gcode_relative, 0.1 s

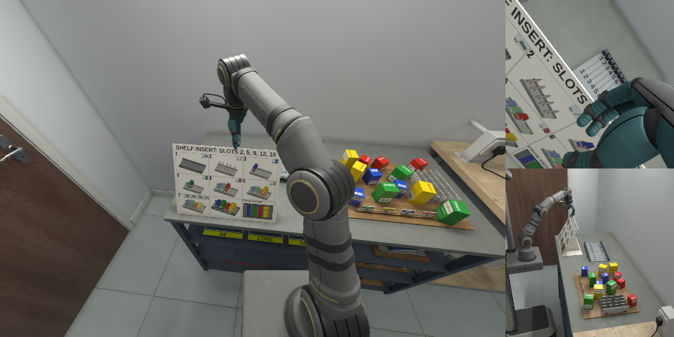R 468 215 333, -44 0 -90, 90 1 -44, 26, tips 12 19 105, 20 58 105, 5 59 105. Base. Head 0 46. Camera 21 161 682, 70 0 -72, 0 -100 0

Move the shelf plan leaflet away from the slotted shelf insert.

G91 G1 X0.0 Y0.0 Z0.0 A0.0 B0.0 C0.0 S26.8
M100 (base) 10.5 20.7 -1.5
